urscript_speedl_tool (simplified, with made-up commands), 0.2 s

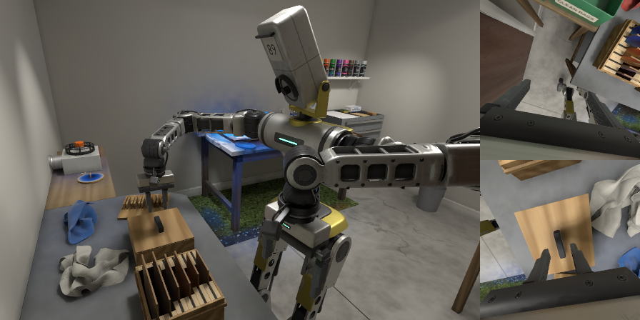R -264 484 808, -1 100 -1, -89 -1 -46, 40. L 108 369 406, 0 100 0, -62 0 78, 110. Base. Camera 650, 1 35 94, 100 -4 0

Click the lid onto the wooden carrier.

right: speedl(in_tool([-0.060, -0.017, 0.110, 0.00, 0.00, 0.00]), a=5)
right: rq_move(163)
left: speedl(in_tool([0.000, 0.000, 0.000, 0.00, 0.00, 0.00]), a=5)
left: rq_move(0)
set_base([0.000, 0.000, 0.00])
